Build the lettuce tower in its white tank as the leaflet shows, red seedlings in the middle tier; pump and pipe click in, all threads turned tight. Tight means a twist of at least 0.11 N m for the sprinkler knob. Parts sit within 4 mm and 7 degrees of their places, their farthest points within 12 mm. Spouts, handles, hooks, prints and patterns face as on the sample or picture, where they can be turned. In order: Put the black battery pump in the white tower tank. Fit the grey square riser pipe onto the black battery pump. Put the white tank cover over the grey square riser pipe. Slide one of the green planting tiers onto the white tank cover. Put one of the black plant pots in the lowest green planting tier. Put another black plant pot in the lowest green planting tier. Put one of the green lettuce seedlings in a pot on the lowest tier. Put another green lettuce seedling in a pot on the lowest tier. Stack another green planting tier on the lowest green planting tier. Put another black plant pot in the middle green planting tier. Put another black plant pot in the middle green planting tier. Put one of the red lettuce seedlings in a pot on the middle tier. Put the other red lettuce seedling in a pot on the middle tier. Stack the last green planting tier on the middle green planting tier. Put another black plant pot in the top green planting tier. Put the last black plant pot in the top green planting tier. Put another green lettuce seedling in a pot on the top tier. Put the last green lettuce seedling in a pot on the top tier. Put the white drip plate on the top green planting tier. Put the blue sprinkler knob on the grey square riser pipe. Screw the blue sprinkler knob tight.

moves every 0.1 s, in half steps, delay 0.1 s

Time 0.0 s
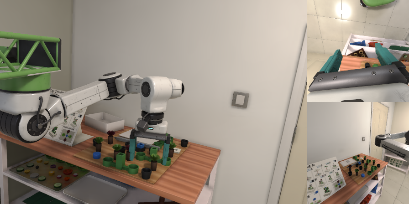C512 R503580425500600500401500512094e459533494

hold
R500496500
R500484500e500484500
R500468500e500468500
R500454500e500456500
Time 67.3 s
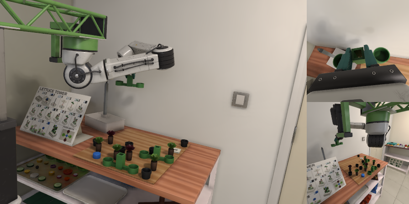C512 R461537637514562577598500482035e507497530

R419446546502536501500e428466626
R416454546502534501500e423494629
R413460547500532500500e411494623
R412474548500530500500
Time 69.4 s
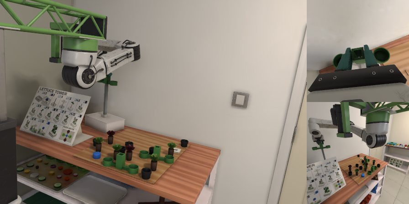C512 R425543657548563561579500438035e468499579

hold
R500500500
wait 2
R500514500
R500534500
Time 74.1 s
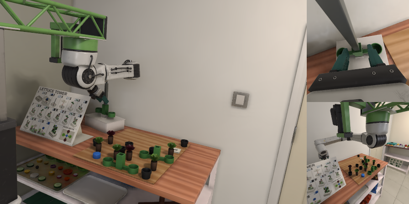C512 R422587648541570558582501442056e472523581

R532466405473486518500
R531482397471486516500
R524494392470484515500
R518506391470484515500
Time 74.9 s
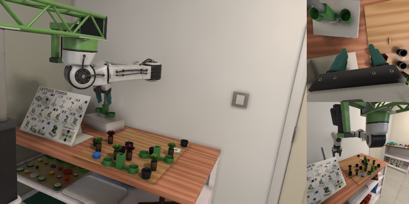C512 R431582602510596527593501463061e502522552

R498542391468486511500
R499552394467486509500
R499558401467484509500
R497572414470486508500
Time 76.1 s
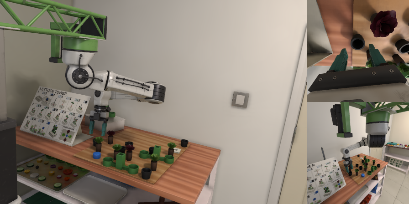C512 R431618566497598483599501483061e506546541

hold
R500510500
R500520500
R500530500
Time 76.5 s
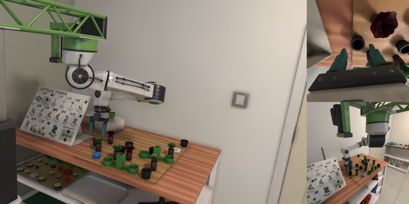C512 R431620566497598483599500483061e505547540

R500536500
R500530500
R501520498
R500510500
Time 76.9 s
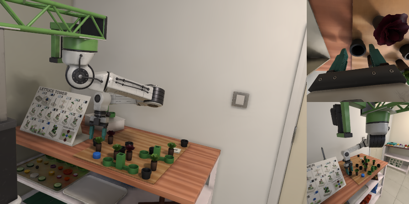C512 R431626566497598483599500483061e505550540

hold
hold
R500498500500500500481
hold
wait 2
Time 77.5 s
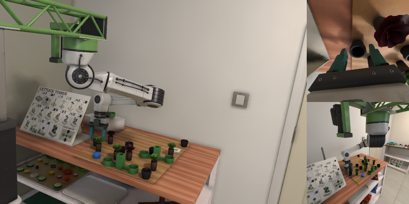C512 R431626567497598483599500483059e505550540

hold
hold
hold
hold
R498486499
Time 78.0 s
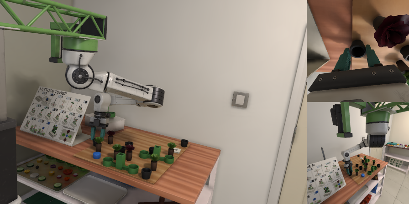C512 R431626567497598483599500483044e505550540

R498466499500498500500
R500440500500492500500e505468506
R502420501500486500500e506456509
R497402505500480500500e503440520
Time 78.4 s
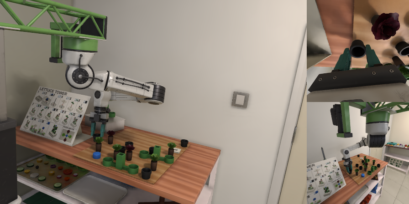C512 R431617567497598483599501487044e505547541

R491394509500476500500e496432529
R486390512500474500500e491434533
R482392515500474500500
R479394522498474499500
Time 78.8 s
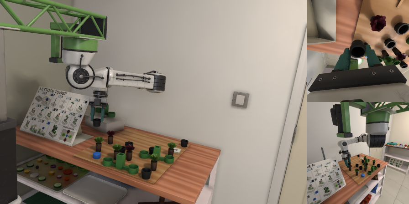C512 R428592569501599483600500507044e504530548

R475396529498472499500
R469398537500470500500
R467400543500470500500
R468406553500470500500e457430543
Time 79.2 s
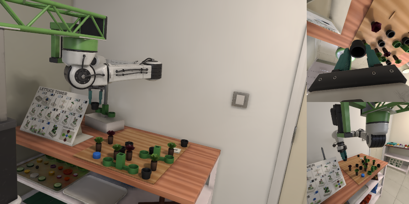C512 R422570576505599484596500528044e497516558

R466414562500470500500e450422540
R468422573500470500500e447438541
R470430581500468500500e444460544
R474440589500468500500e441456539
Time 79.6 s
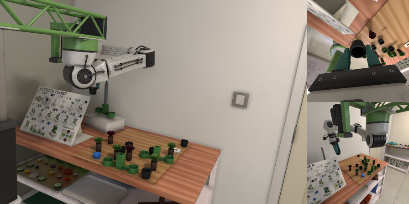C512 R416555589508598484589500546044e489504564

R475450598500470500500e440450533
R479460603500470500500e437466537
R486472607500468500500
R489484610503468500500
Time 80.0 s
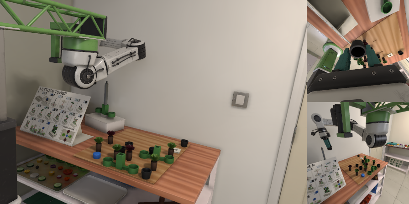C512 R411544613511598486574501568044e472496575

R492494612503470500500
R494504613503470500500
R498516614501470498500
R500530610501470498500
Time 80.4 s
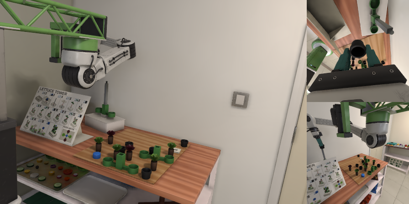C512 R409544637514598489557501582044e457498584

R501542606503470500500
R502558597503472500500
R503574586501472498500
R503590568501474498500
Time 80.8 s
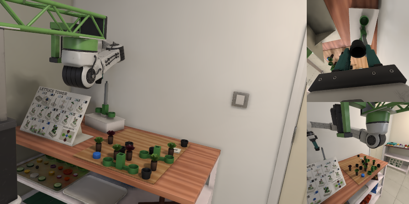C512 R409555657516598492538501592044e442506591

R503602551503474500500
R504610532503476500500
R504614515503478500500
R502612504500484500500
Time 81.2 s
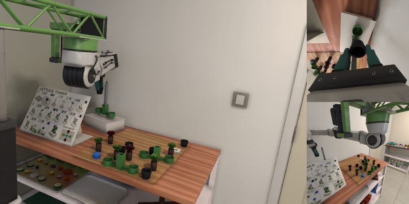C512 R410577665517598496521500598044e437518594

R502600501500492500500
R500576500
R500548500503498500500
R500522500
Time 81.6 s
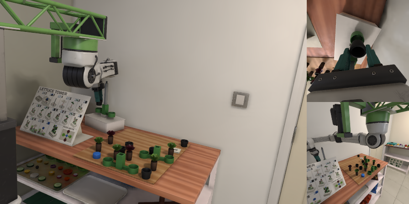C512 R410593665517598497517500598044e437526594

R500506500500500500500
hold
hold
R500510497
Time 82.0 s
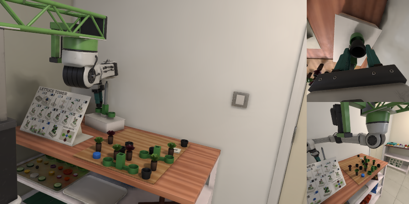C512 R410595665517598497517500599044e437527594

R501522496
R500530497
R500532500
R500528500
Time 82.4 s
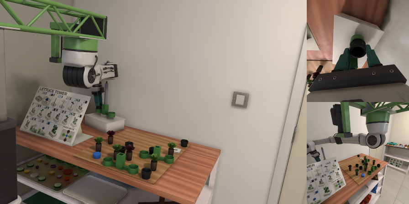C512 R410601665517598497517500599044e437530594

R501520498
R498510499
R500502500
hold
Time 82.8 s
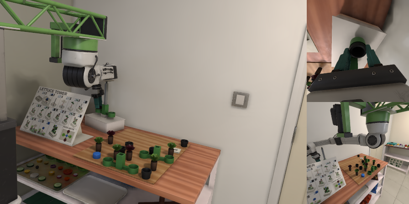C512 R410603665517598497517500599044e436532594

hold
R500500500500500500512
hold
hold
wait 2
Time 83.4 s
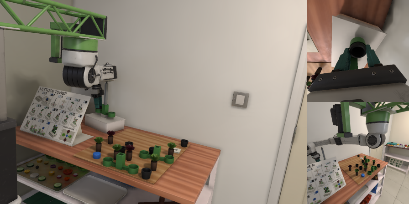C512 R410604665517598497517500599048e436532594

hold
hold
hold
R498484499
R496466499500498503505
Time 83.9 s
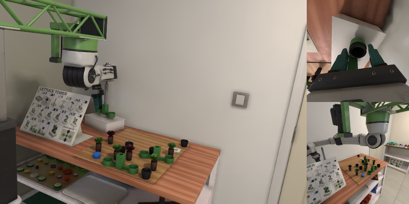C512 R410603665517598497517500599056e436531594

R491442499
R489426492500496503500
R489408478501492506500
R495402462501492506500
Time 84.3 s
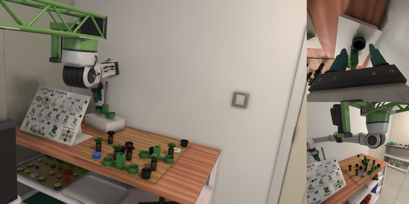C512 R407590663515599498514500599061e439526594

R504410442501492506500
R509422425498492506500
R519436413498490506500
R522446406500490507500
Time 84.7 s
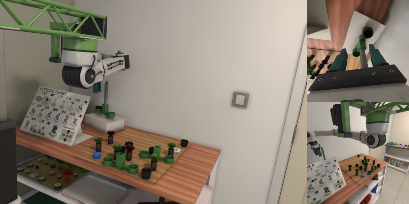C512 R409571648511599500507500600061e458512587

R529460400500490507500
R535470398498490506500
R538480397497490508500
R543486398497490508500
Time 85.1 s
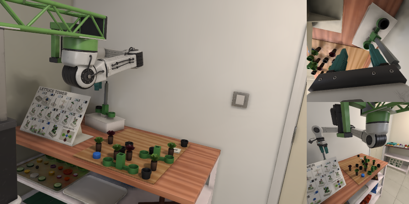C512 R415564630507600501500499600061e473508578

R547494399497490508500
R550500401497490508500
R555508404499490509500
R560514408499490509500e575528411
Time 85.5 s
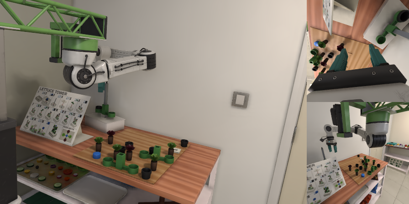C512 R427564606500600501491499600061e495508559

R565518411497490508500e571538406
R567524415497488508500e563536400
R571532420497488508500e560540391
R574538427498490506500
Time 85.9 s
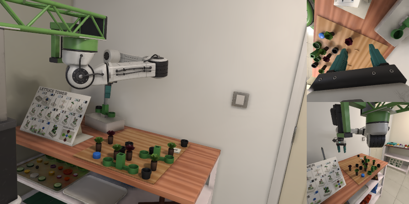C512 R441569588495600499483500599061e509516537

R576544434498490506500
R577548439498490506500
R577556447498490506500
R575562453498490506500
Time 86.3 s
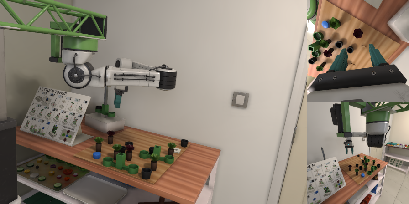C512 R456578576491600498477499597061e515524518

R572570457497490505500
R568576462497492505500
R558586470497492505500
R548594477499492504500
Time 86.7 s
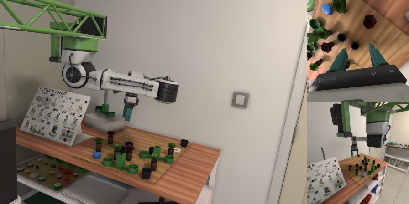C512 R472596567486599495469500595061e516537495

R529596486499492504500
R516592492498494503500e489554488
R505572496e491546496
R500546500
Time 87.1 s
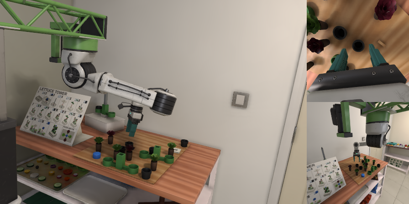C512 R476615565483598494465500594061e513548491

R500520500
hold
hold
hold
R500508500
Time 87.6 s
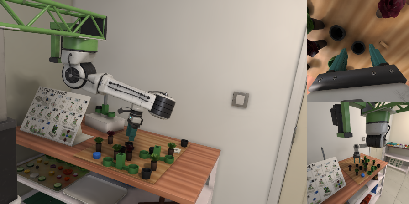C512 R476618565484598494465500594061e513550491

R500520500
R500532500
R500536500
R499530502
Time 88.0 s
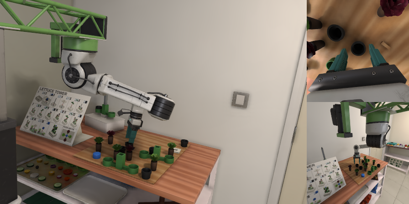C512 R476621565484598494465500594061e512552491

R500520500
hold
R500502500
R500500500500500500481
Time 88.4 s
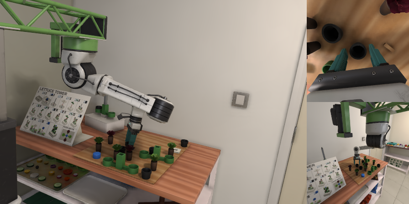C512 R476626565484598494465500594061e512554491

hold
hold
hold
hold
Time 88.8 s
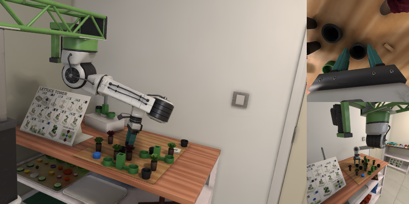C512 R476626565484598494465500594044e512554491

hold
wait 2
R500484500
R499468502
R495450507
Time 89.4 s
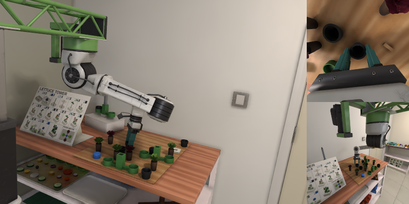C512 R476623565484598494466500594044e512552492

R491438516
R480432539e510476544
R468434563
R459438579
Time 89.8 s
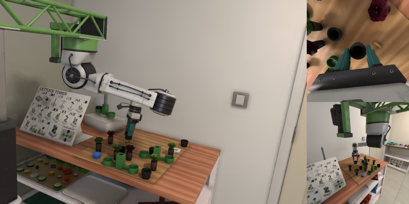C512 R472610573484598494465500594044e514546501

R457442585
R454448590
R453452591
R453456591
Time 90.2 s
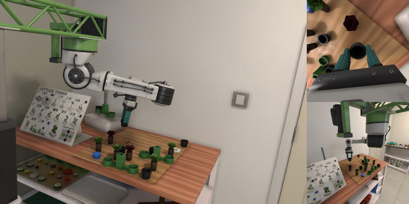C512 R463598592484598493465501594044e513541524

R453460591
R452464593
R450466595
R450470595
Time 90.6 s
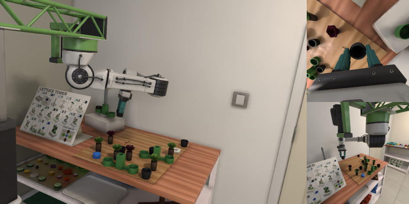C512 R454591609484598493465501594044e507537540

R451476597503500500500
R450484599
R451494597
R455514588
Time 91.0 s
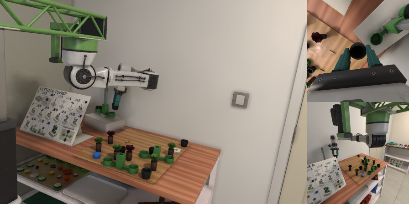C512 R442586633484598493465500594044e492532565

R463534574
R478542545
R491538520
R501522506
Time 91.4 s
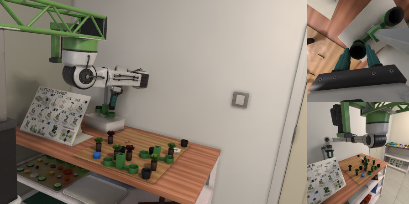C512 R436593643484598494465500594044e483534573

R502508501
hold
hold
R501512498
R501524498
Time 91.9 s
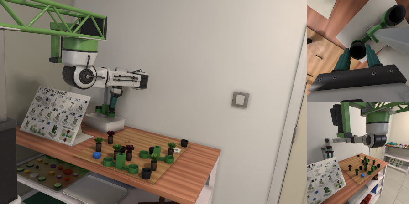C512 R436595644484598494465500594044e482536573

R501532498
R501532498
R500528497
R500520500
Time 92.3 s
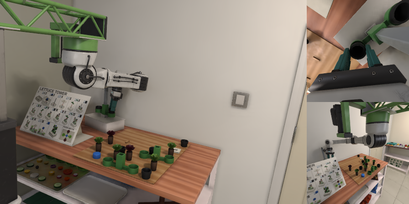C512 R436601644484598494465500594044e482539573

R500510500
hold
hold
R500500500500500500512
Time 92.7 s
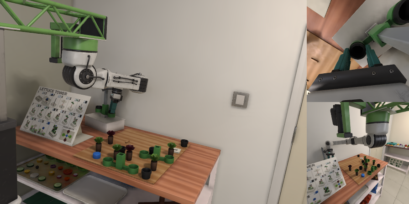C512 R436604644484598494465500594044e482541573

hold
hold
hold
hold
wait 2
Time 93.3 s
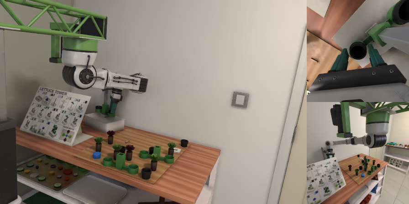C512 R436604644484598494465500594056e482541573

hold
R503484500
R506468499500502500510
R508456486500506497500
R507454466502512494500
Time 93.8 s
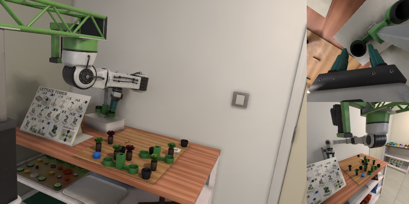C512 R437598643484599495467500594056e483538572

R504458435503516492500e547484457
R504466407501520491500e556488444
R502476394501522491500e558484438
R501484388501524491500
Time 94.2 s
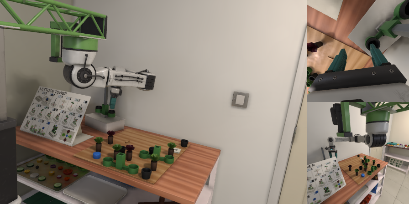C512 R438592628489599498479500598066e492535564

R500488385500526490500
R500492385498526489500
R500498385499526487500
R500502385499528487500
